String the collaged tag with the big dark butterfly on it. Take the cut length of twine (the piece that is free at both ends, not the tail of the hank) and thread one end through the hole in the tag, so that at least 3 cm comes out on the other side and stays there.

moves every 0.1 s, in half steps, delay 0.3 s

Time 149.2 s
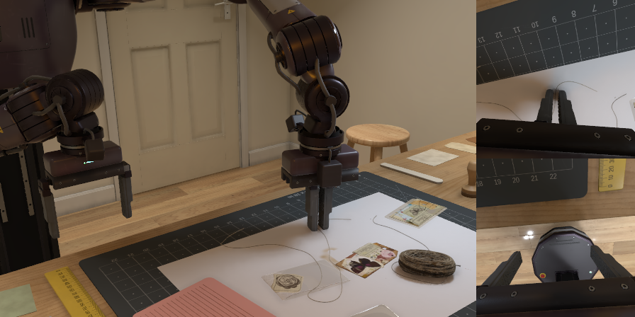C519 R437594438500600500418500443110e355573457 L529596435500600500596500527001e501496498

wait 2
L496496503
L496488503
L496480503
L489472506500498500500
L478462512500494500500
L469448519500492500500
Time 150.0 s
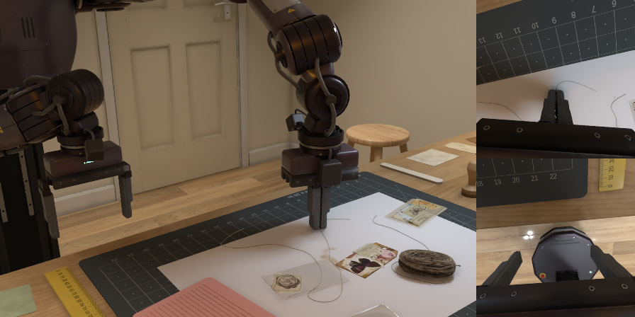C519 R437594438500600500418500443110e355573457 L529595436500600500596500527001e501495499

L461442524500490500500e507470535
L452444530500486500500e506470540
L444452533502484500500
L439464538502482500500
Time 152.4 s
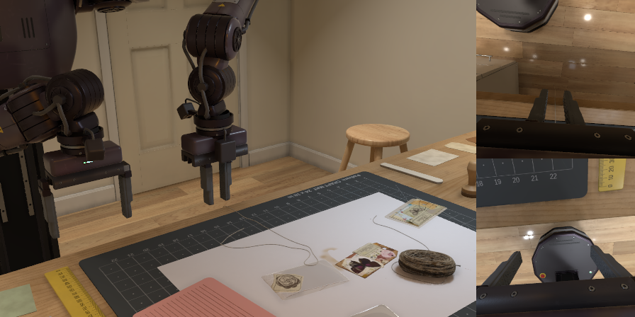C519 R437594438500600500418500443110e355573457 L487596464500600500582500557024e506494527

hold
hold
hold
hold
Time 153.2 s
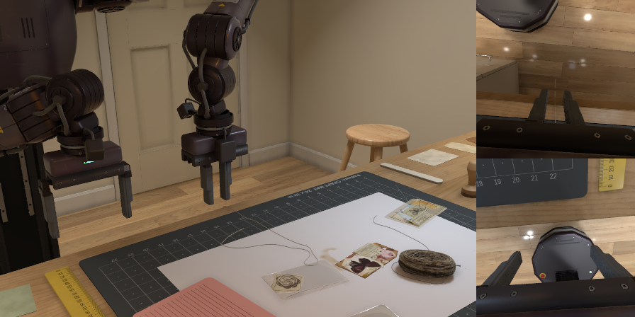C519 R437594438500600500418500443110e355573457 L487596464500600500582500557024e506494527

hold
hold
hold
hold
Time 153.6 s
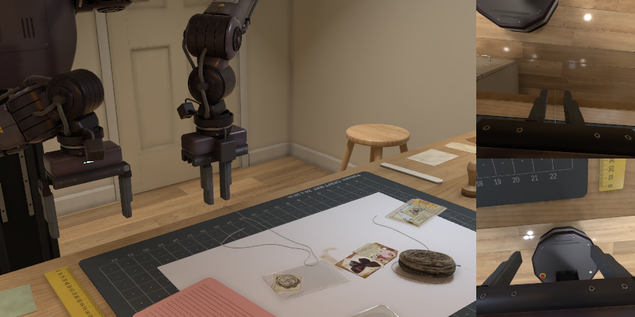C519 R437594438500600500418500443110e355573457 L487596464500600500582500557024e506494527

hold
hold
hold
hold
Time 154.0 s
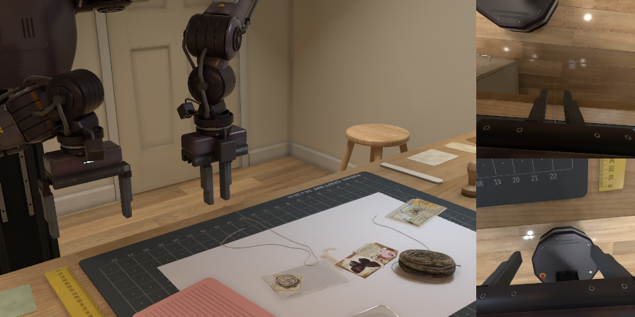C519 R437594438500600500418500443110e355573457 L487596464500600500582500557024e506494527

hold
hold
hold
hold
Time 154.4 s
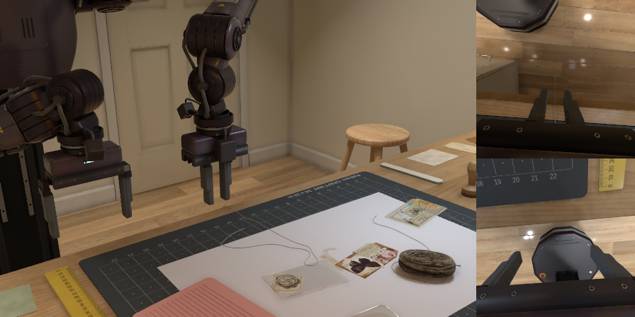C519 R437594438500600500418500443110e355573457 L487596464500600500582500557024e506494527

L498496500
L500486500
L502472498
L505460491
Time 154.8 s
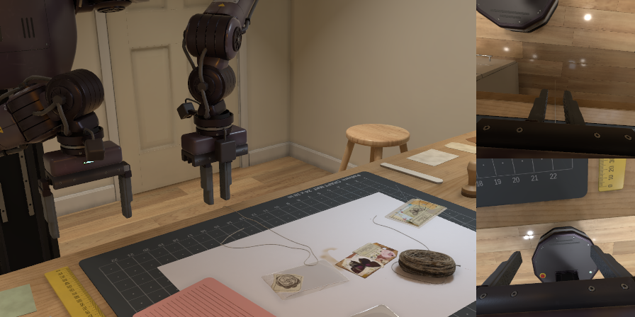C519 R437594438500600500418500443110e355573457 L487596464500600500582500557024e506494527

L515456481498498498500
L539470462495496497500
L560488442493496493500
L570498432493496493500
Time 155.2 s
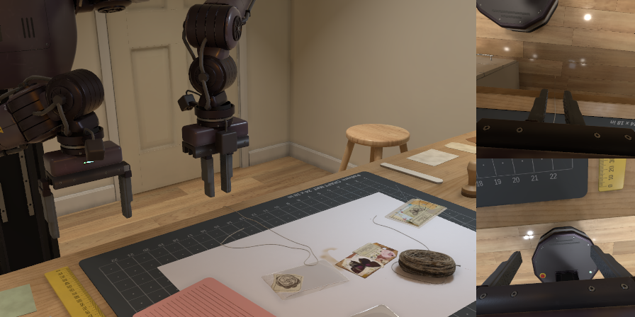C519 R437594438500600500418500443110e355573457 L488590463500600500582500557024e506492528

L572500430493494493500e499496452
L570498430491494491500e497496452
L570498432491494491500e494500450
L570500432491494491500e492502449
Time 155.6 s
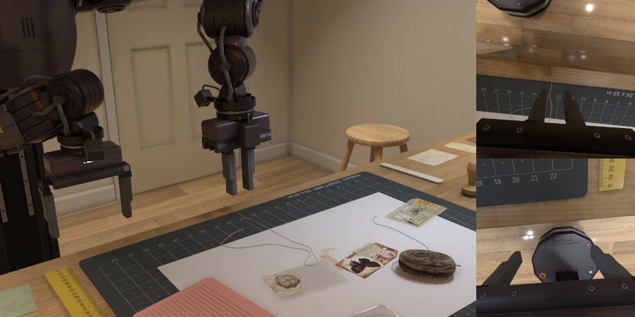C519 R437594438500600500418500443110e355573457 L500587452504600495581500559024e506491523

L570498430491494491500
L570498432491494491500
L570498432491494491500
L570502432491494491500
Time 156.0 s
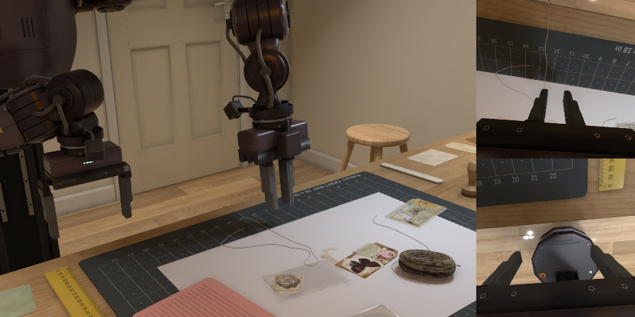C519 R437594438500600500418500443110e355573457 L518587434510599489577499563024e504491509

L567502433491496493500
L555506447491496493500
L539510462493496493500
L530514471495498495500
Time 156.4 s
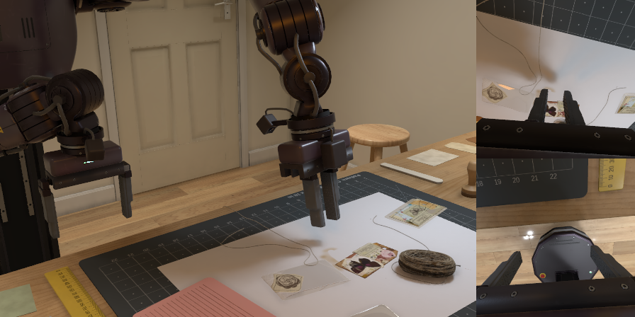C519 R437594438500600500418500443110e355573457 L532588421515597484575500566024e501493499

L528516473495498495500
L525516476
L518510483
L507506491498500498500
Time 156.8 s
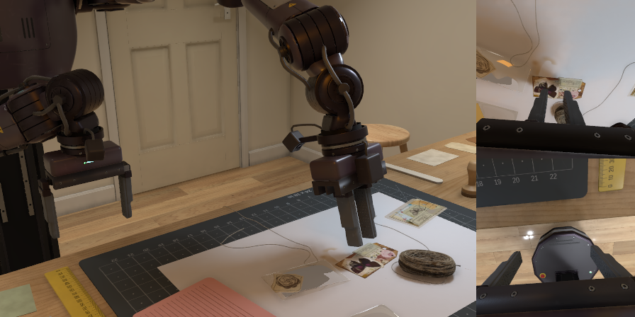C519 R437594438500600500418500443110e355573457 L543591410519596479573500568024e496500487

L500506500
hold
L496498503
hold
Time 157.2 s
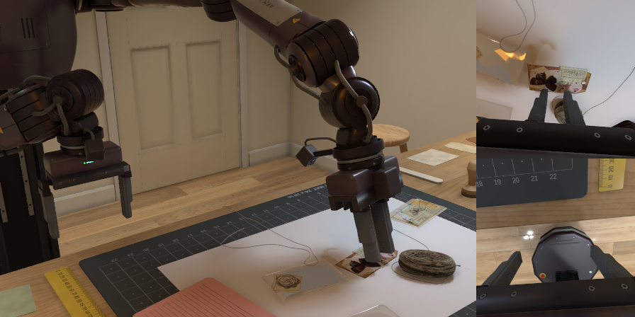C519 R437594438500600500418500443110e355573457 L547593407521595478573500569024e493503482

hold
hold
hold
L496498503
hold
L494498503
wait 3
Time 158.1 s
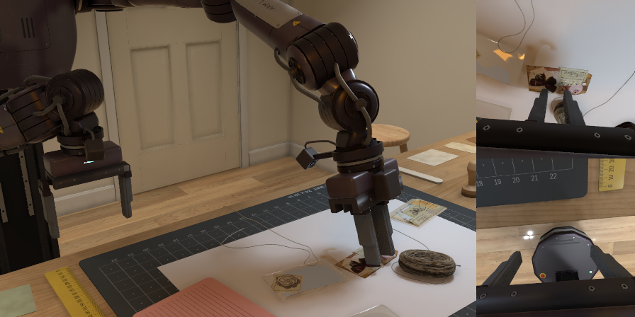C519 R437594438500600500418500443110e355573457 L547594407521595477573500569024e493503483

L496500503
L496504503
L496504503
L496502503
hold
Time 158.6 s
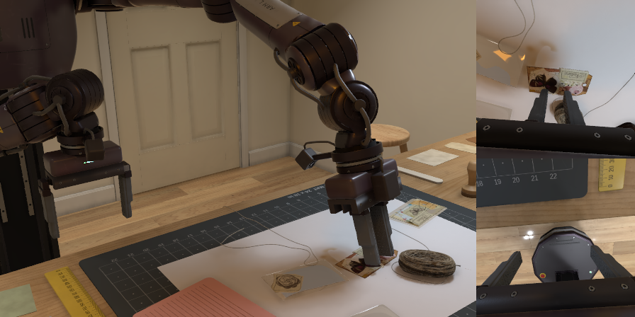C519 R437594438500600500418500443110e355573457 L547595407521595477573500569024e493503483

hold
hold
hold
hold
L496498503
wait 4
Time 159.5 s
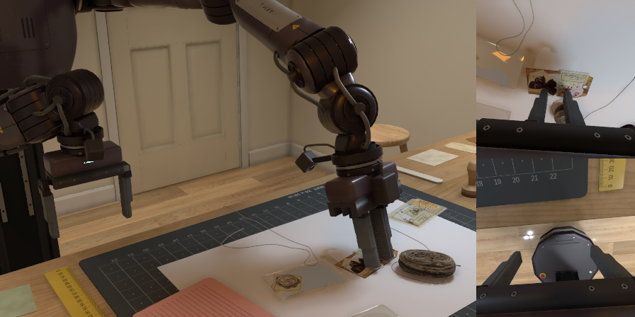C519 R437594438500600500418500443110e355573457 L547595407521595477573500569024e493504482

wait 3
L497498505
L500498510500496498500
L503498520500488498500
L505498530500480500500
L505498534500476500500
L506498536500476500500
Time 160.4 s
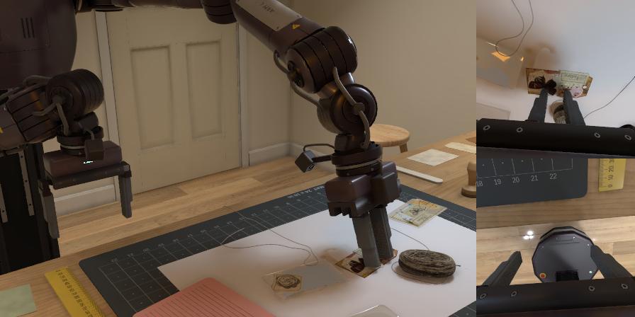C519 R437594438500600500418500443110e355573457 L547595408522595478571500570024e494504484

L504498536500474500500
L498498537500474500500
L494498537500472500500
L491498536500472500500
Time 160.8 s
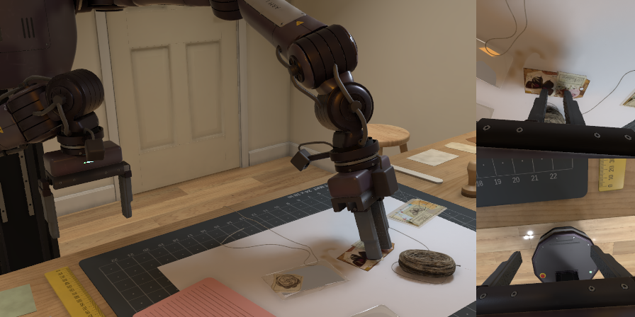C519 R437594438500600500418500443110e355573457 L549595414525595481559500580024e497503489

L487498532502472500500
L483498531502472500500
L481498531500472500500e505496509
L479498532500472500500
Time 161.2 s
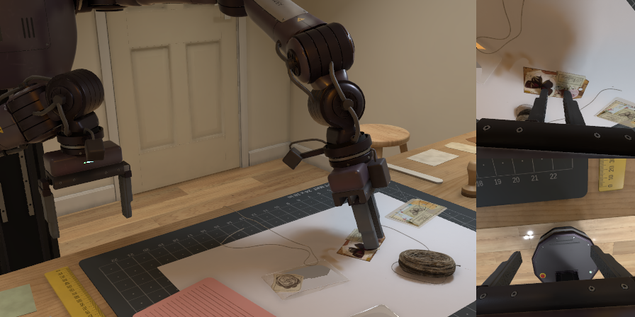C519 R437594438500600500418500443110e355573457 L548595423529595488539500592024e500502495

L478498530500472500500
L479498523500476500500
L485498519500482500500
L489498510
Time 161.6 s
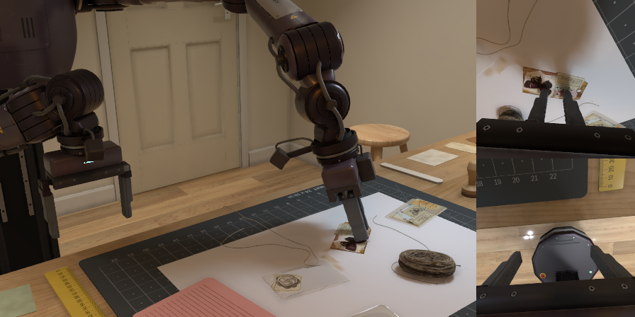C519 R437594438500600500418500443110e355573457 L545595429530595494521500598024e501501498

hold
hold
hold
hold
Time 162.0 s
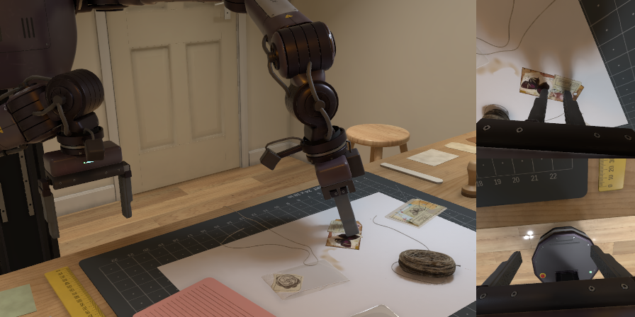C519 R437594438500600500418500443110e355573457 L542595432531595497507500600024e502501501

L498498500
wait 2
L495498505500490500500
L490498512500480500500
L484498517500474500500
L483498523500470500500
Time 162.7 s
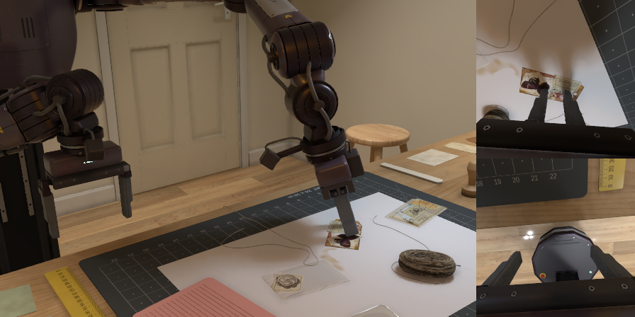C519 R437594438500600500418500443110e355573457 L542595433531595498507500600024e502501500

L481498523500466500500
L481498523500466500500
L481498521502466500500
L481498523502466500500
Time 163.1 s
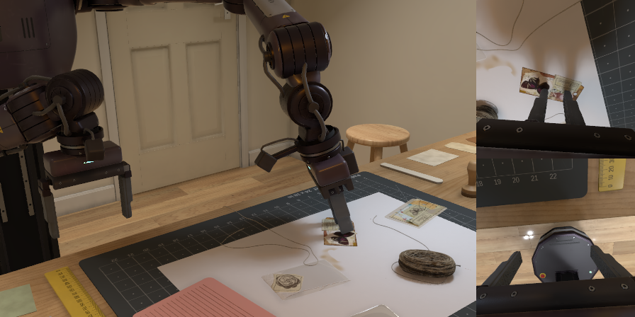C519 R437594438500600500418500443110e355573457 L539595436531595504486500599024e502502500

L481498523500466500500
L482498525500466500500e497494494
L481498523500466500500e496488488
L481498521500466500500e496488486
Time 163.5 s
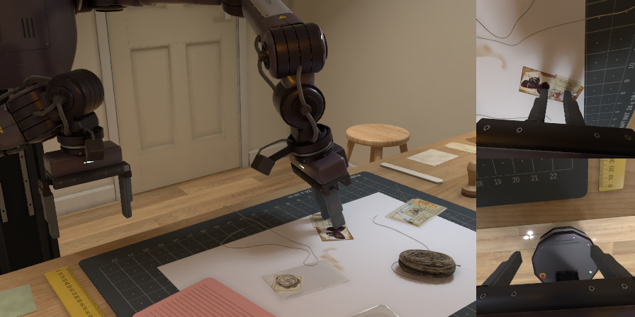C519 R437594438500600500418500443110e355573457 L536595440529595511463500593024e502503499

L481498521500466500500e496492490
L481498521500466500500e496490490
L483498519500472500500e496486490
Re502500500 L486498514500480500500e496488488
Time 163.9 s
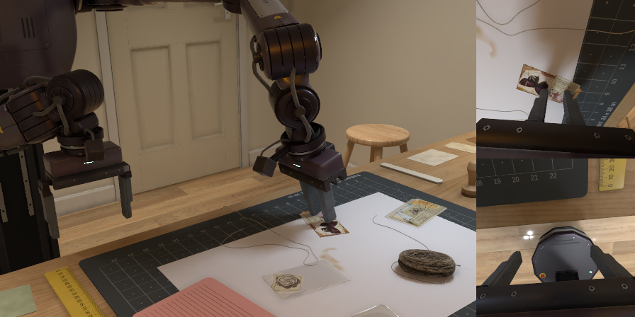C519 R437594438500600500418500443110e355573457 L532595446524595519438500578024e501501499

L491498509502488500500
hold
hold
hold
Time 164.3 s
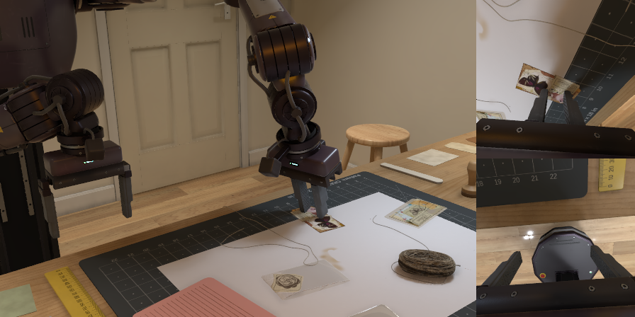C519 R437594438500600500418500443110e355573457 L529595449520595523424500565024e501498498

L493498507500498500500
L488498514e501492506
L485498521500496500500e504486512
L482498525500494500500e504484514
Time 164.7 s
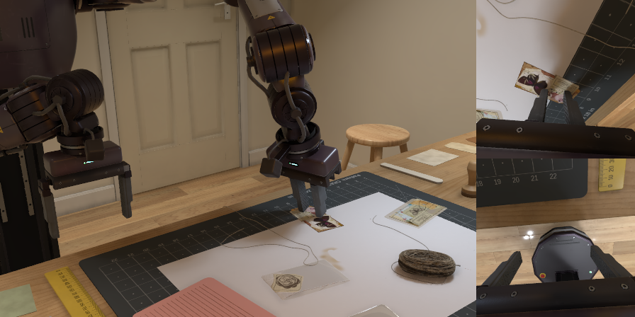C519 R437594438500600500418500443110e355573457 L529595450520595524424500565024e501498498

L480498527500494500500e502478512
L480498527500494500500
L480498527500492500500
L482498527500492500500
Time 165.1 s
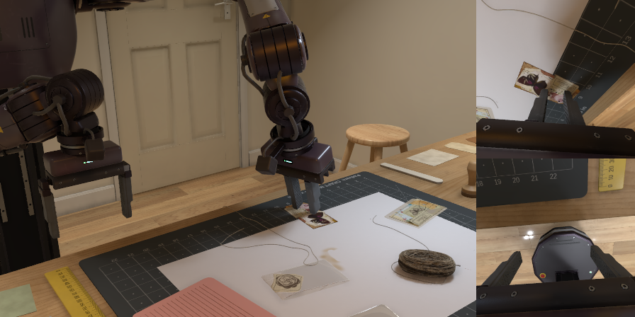C519 R437594438500600500418500443110e355572457 L526595454519595524422500562024e502495501

L482498527500494500500
L480498527500494500500
L480498525500494500500
L482498525500494500500
